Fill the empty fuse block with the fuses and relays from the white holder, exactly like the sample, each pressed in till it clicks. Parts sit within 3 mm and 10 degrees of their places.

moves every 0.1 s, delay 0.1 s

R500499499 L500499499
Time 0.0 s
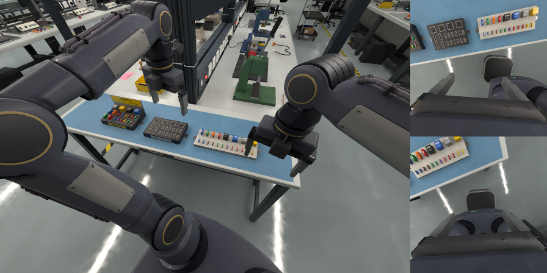C549 R541589306500600500586500449110e583536240 L469581353500600500586500449110e438536282

B500503500
B500510500
R499500499 B501520500
B501530500
B501540500
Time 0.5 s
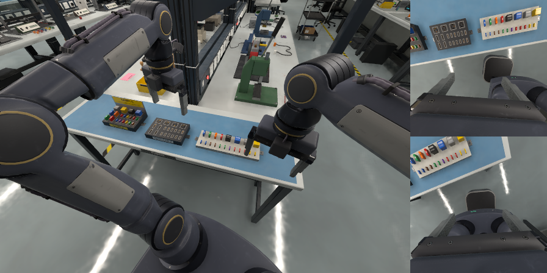C549 R541589306500600500586500449110e584536240 L469581353499600500586500449110e439536282

B501549500
L498500499 B501557500
B502563499
B502567499
B502571500
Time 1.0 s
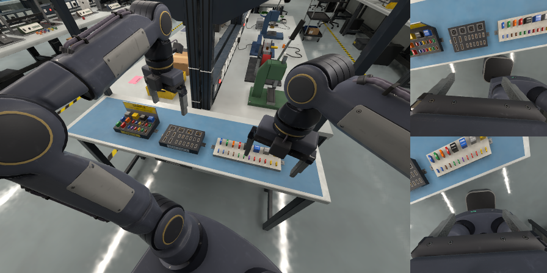C549 R541589306500600500586500449110e586536238 L469581353500600500586500449110e441536280

B501572500
B502573500
B502571500
B502567500
B501564499
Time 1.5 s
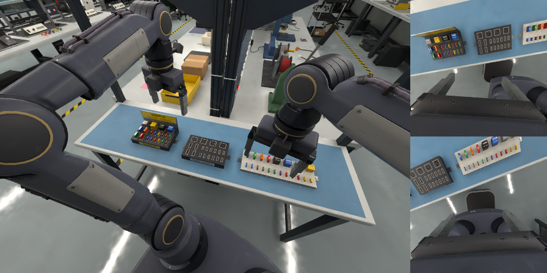C549 R541589306500600500586500449110e583536240 L469581353500600500586500449110e438536282

B501558500
B501550500
B501541500
B501532500
B501522500
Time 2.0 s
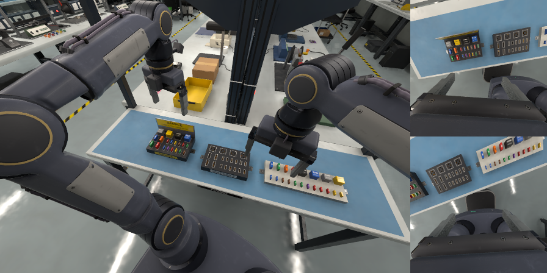C549 R541589306500600500586500449110e585536238 L469581353500600500586500449110e440536281

B501512500
hold
hold
hold
hold
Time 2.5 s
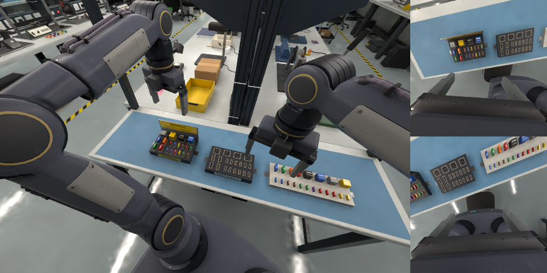C549 R541589306500600500586500449110e583536240 L469581353500600500586500449110e438536282

hold
hold
hold
R507506504500498500460 L497499499
R514514511500496500460 L493499501
R523524518500495500460 L490499502
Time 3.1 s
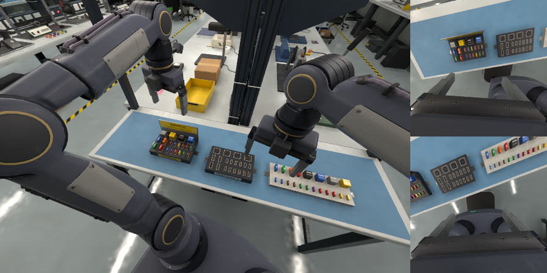C549 R542590307500600500587500450110e583536240 L469581353500600500586500449110e438536282

R530531524500494500500 L487499503
R534536526500494500500 L484499504
R533537527501495500460 L481499505
R532538526501495500460 L479499505
R531538525501495500460 L477500505
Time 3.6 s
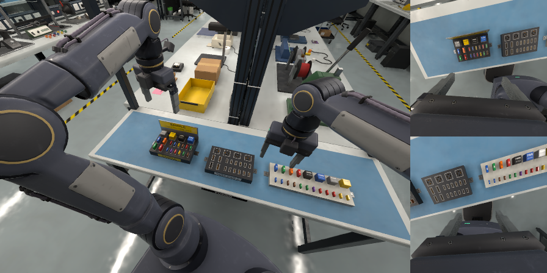C549 R556606319500600499591500459071e588540248 L461581355500600500586500449110e438535281

R532541526501495500460 L477500506
R531541525501494499500 L478499506
R529543523500494499500e516522526 L480499505
R527544522500495500500 L482499504
R524545519501495500500 L485499503
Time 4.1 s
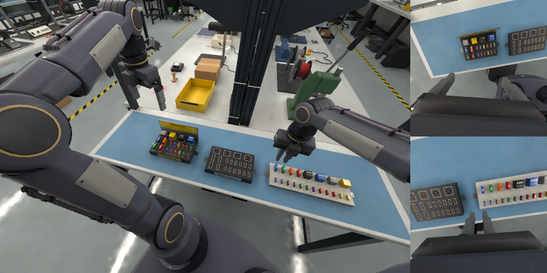C549 R571627333500600499595500468017e595549261 L450581358500600500586500449110e439535282

R518541514501495500500 L488499502
R511535508 L490499501
R506526504501499500500 L493500501
R502513501
L499499499
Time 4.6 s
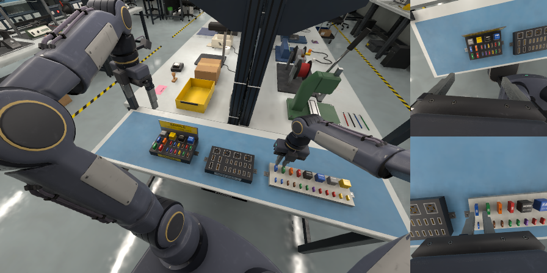C549 R579647340500600500597500474017e600559270 L444581360500600500586500449110e440535283

hold
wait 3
L500499498
R500498498 L500498497
hold
hold
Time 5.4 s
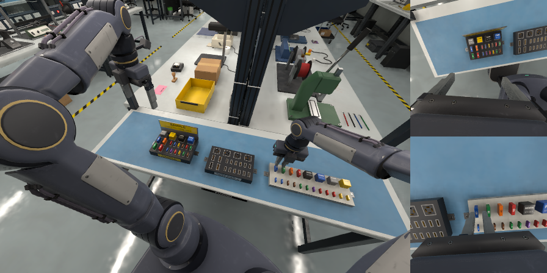C549 R580648340500600500597500474017e600559270 L443581360500600500586500449110e440535283

hold
R498503497
R496507496
R497511496
R499512498
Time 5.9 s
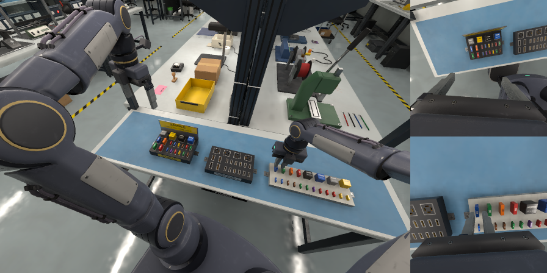C549 R578650339500600500597500474017e600559271 L443581360500600500586500449110e440535283

R500512499
R500509499
R500505499
hold
hold
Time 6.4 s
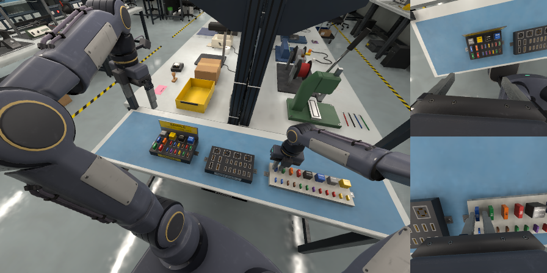C549 R578655339500600500597500474017e600561272 L443581360500600500586500449110e440535283

hold
R500499499500500500483
hold
hold
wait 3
R501493498500500499500
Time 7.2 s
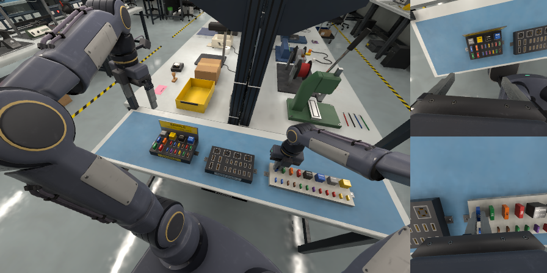C549 R578655339499600500597501474008e600561272 L443581360500600500586500449110e440535283

R501483498
R492473501e496493495
R475469504
R458474507
R448483508
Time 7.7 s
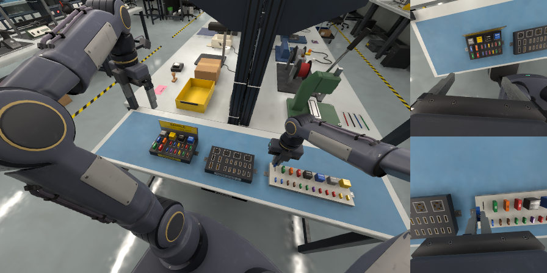C549 R572644340500600500597500474008e598558271 L443580360500600500586500449110e440535283

R443492509
R443497509
R442499509
R444500509e471508523
R442500509e469510524
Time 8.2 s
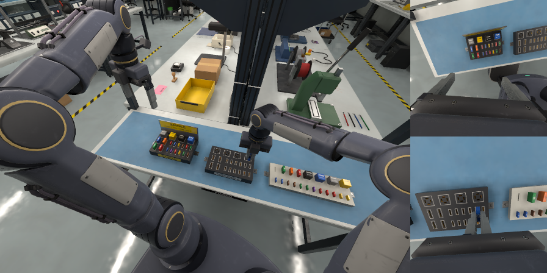C549 R543641345501600500597499474008e583557280 L444580360500600500586500449110e440535283

R444500509
R445502509
R447506508
R456509507
R470511504
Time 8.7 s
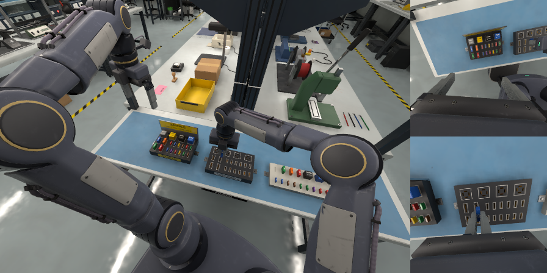C549 R514643349501600500597499474008e565563291 L444581360500600500586500449110e440535282

R485509502
R494505500
hold
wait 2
R501501499
R501504500
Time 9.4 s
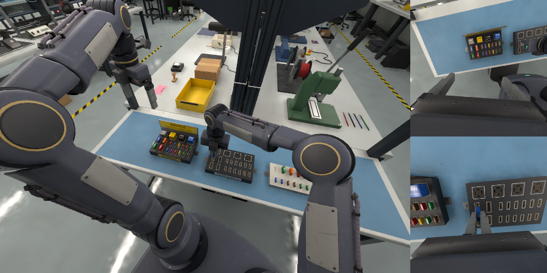C549 R508646350500600500597500474008e559566294 L444581360500600500586500449110e440535282

R501506500
R500507499
R500509499
R500513498
R500517498
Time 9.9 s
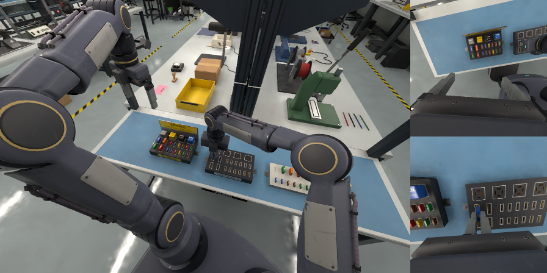C549 R508648351500600500597500474008e558567295 L444581360500600500586500449110e440535283

R501521498
R501522498
R501522498499499500500
hold
hold
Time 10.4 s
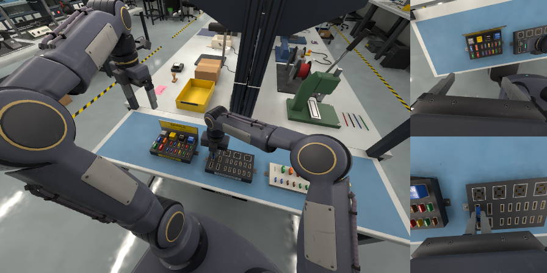C549 R508649352500600501597500475008e558567296 L444581360500600500586500449110e440535284

R501511498
R501502498e503503502
R501497498
R501494498
hold
R500496498
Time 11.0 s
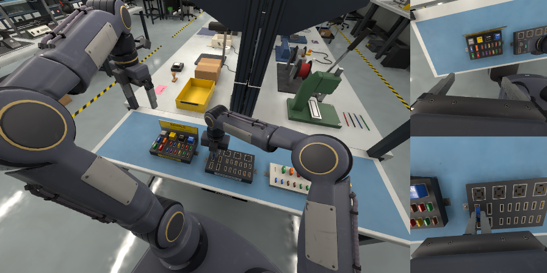C549 R508648351500600500597500475008e559567295 L444581360500600499586500449110e440535283

hold
hold
R500503499
R500507499
R501511499
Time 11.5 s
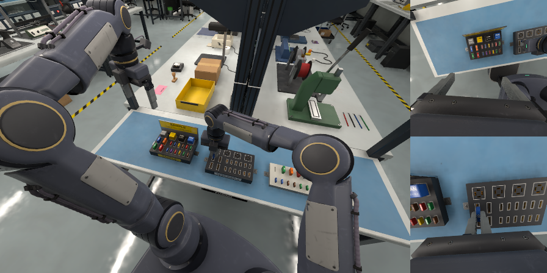C549 R508647351500600500597500475008e559567295 L444581360500600500586500449110e440535282

R501512499
R501517499
R501520499
R501521499
hold
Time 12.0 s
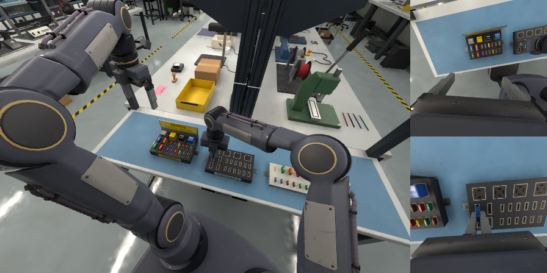C549 R508649352500600501597500475008e559567296 L444581360500600500586500449110e440535284

hold
R502511499
R502502499
R501497499
R501494499
R501494498
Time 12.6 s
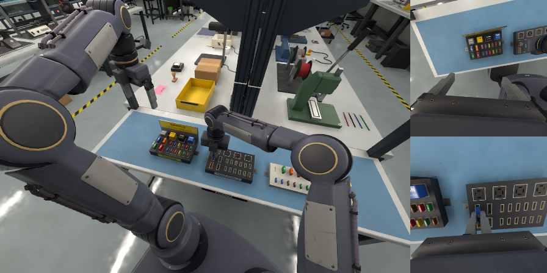C549 R508648351500600500597500475008e559567295 L444581360500600499586500449110e440535282

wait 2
R500499499
R500500499
R500503499
R500507499
R500511498
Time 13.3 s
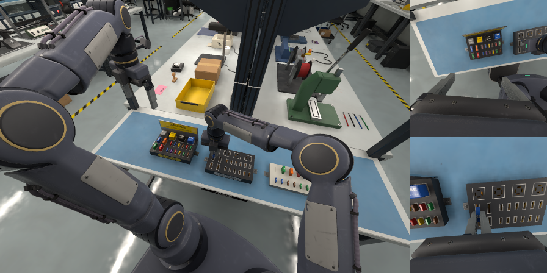C549 R508647351500600500597500475008e559567295 L444581360500600500586500449110e440535282

R501513498
R501517498
R501520498
R501521498
hold
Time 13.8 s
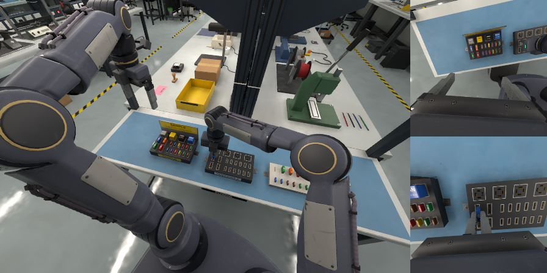C549 R508649352500600501597500475008e558567296 L444581360500600500586500449110e440535284

hold
R501511498
R501502498
R501497498
R501494498e502501500
R500494498
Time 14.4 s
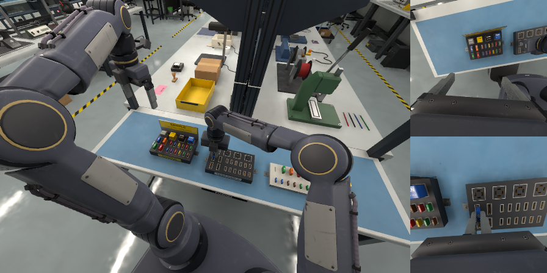C549 R508648351500600500597500475008e558567295 L444581360500600499586500449110e440535283

hold
R500498499
hold
hold
R499500499
R498502500500501500500
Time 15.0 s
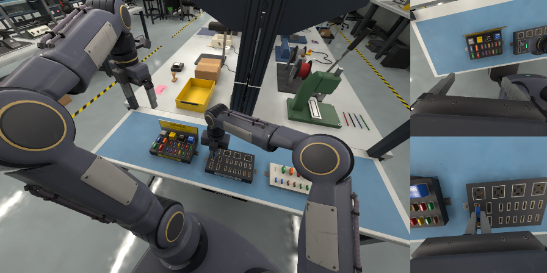C549 R508647351500600500597500475008e559567295 L444580360500600500586500449110e440535283

R498504500
R499506499
R500509498
R501512498
R501513498
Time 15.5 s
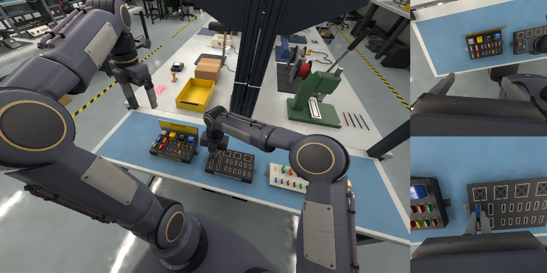C549 R508650351500600500597500474008e558568296 L444580360500600500586500449110e440535283

R501513499
R501512499
hold
hold
R500504499
R500500499500500500510
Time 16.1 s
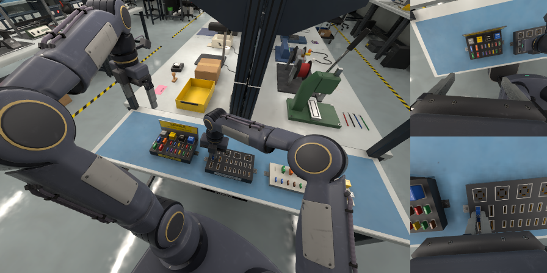C549 R508651352500600500597500474008e558569296 L444580360500600500586500449110e440535283

R500499499500500500509
hold
hold
R501497498
R502489498
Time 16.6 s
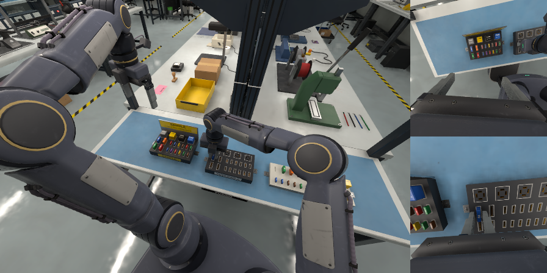C549 R507651351500600500597500474017e558568296 L444580360500600500586500449110e440535283

R505480498
R518474495
R533474492
R546481490e535485483
R552488489e538488482
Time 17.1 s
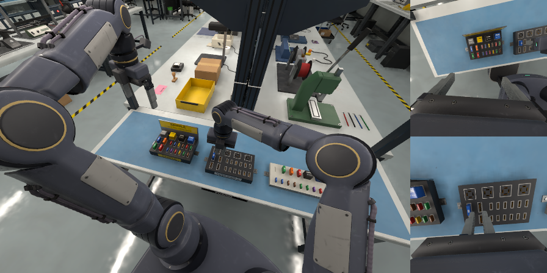C549 R517641349500600500597500474017e563563292 L444580360500600500586500449110e440535283

R554495489e537491482
R554498489
R555500488
R554500488
R554499489
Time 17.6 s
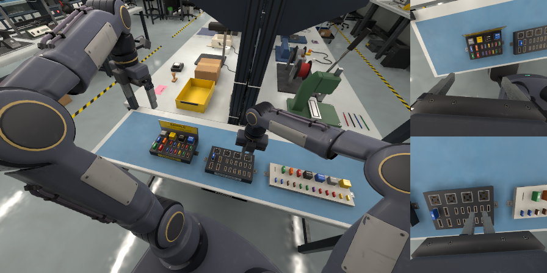C549 R544639345500600500597500474017e582558282 L444581360500600500586500449110e440535283

R555499489
R553500489
R554502488e525501480
R552508489
R550515489
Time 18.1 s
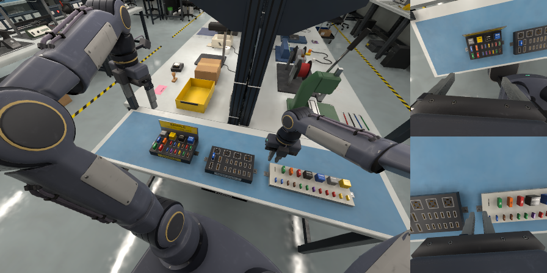C549 R572640340500600500597500474017e595556271 L443581360500600500586500449110e440535283

R536525492
R522533495
R509532497
R503524498
R500512499
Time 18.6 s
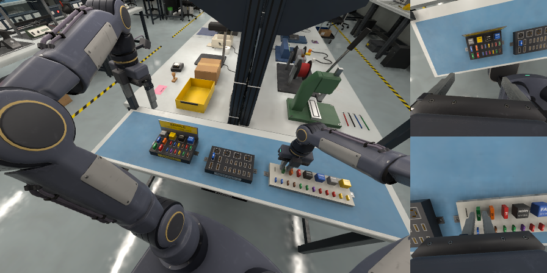C549 R586655338500600500597500474017e603561269 L443581360500600500586500449110e440535283

hold
hold
hold
R500499499500500500483
hold
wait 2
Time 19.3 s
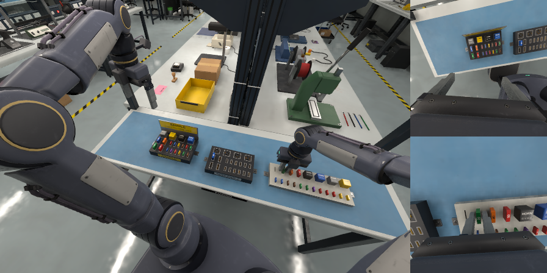C549 R586656338500600500597500474014e603561270 L443581360500600500586500449110e440535283

hold
hold
R500498499
R500489499
R497478499
R482472500e493491496
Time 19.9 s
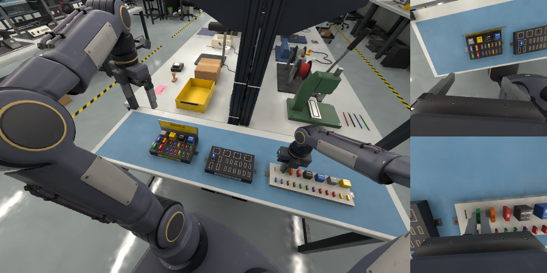C549 R586655338500600500597500474008e603561270 L443581360500600500586500449110e440535283

R465472501
R452480502
R446488503
R443495502
R444499503
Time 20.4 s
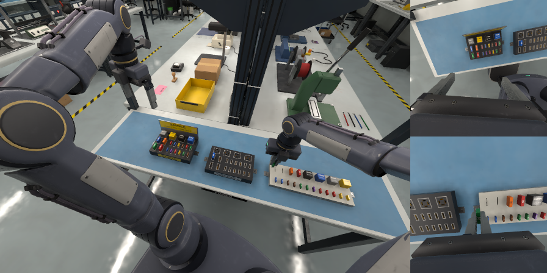C549 R568643339501600500597499474008e595556271 L443580360500600500586500449110e440535283

R444500503
R444499503e476504520
R443499502
R443500502
R443500502
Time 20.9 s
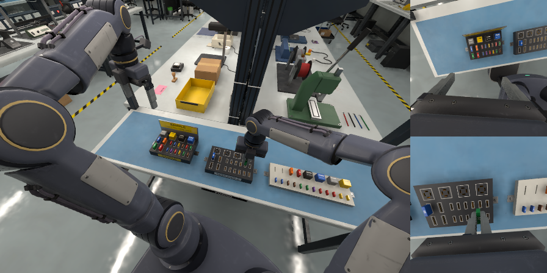C549 R535643340501600500597499474008e578557283 L444581360500600500586500449110e440535283

R445501502
R449504502
R454507502
R466510501
R478511500
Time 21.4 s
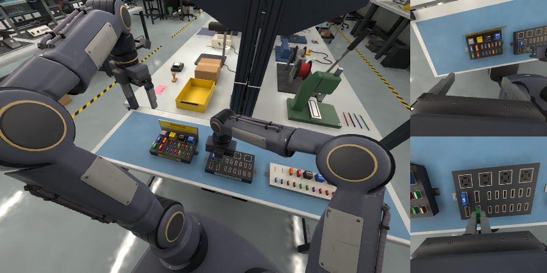C549 R509646341501600500597499474008e561561290 L444581360500600500586500449110e440535283

R491507500
hold
hold
hold
hold
R500503499
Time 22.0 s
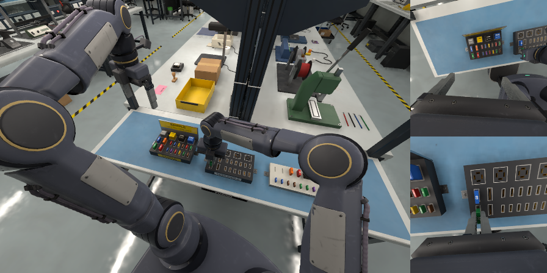C549 R505648342500600500597500474008e559562291 L444581360500600500586500449110e440535283

R500507499
R500511498e502507505
R501512498
R500514498
R500514499
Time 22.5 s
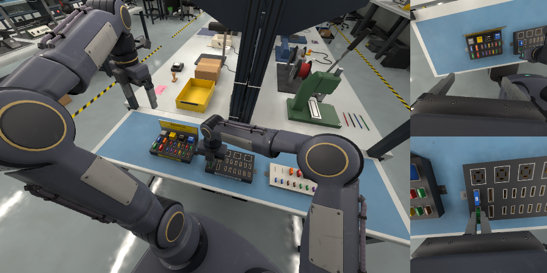C549 R505651342500600500597500474008e559564293 L444581360500600500586500449110e440535283

hold
R501510498
hold
hold
R500504498
R500500499500500500510
